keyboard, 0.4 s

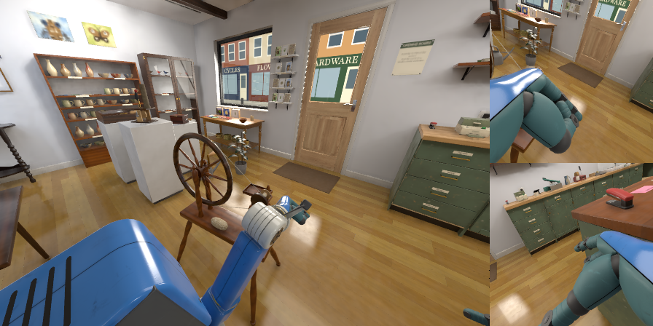R 464 362 137, 6 57 82, 100 0 -7, 92, tips 20 -27 117, 22 117 119, 6 44 74. L 188 363 388, 81 57 14, 17 0 -99, 0, tips 21 -44 81, 17 -47 124, 6 -43 74. Base. Head 42 25. Camera 565, 0 42 91, 100 0 0

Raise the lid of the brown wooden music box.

R> x1 B 51 0 0.1
